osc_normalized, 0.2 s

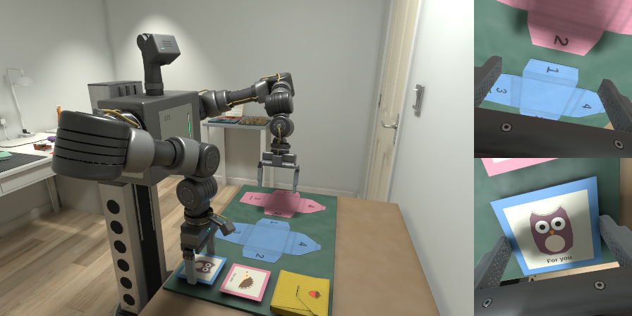R 377 -332 34, 0 0 -100, 1 -100 0, 99. L 490 27 108, 0 -25 -97, 100 0 -1, 110. Base. Camera 673 -869 521, -33 89 -32, 94 34 -1

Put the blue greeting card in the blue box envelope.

[-0.004, -0.001, 0.091, 0.000, 0.000, 0.000, -0.73, 0.000, 0.000, 0.000, 0.000, 0.000, 0.000, -1.00, 0.000, 0.000, 0.000]
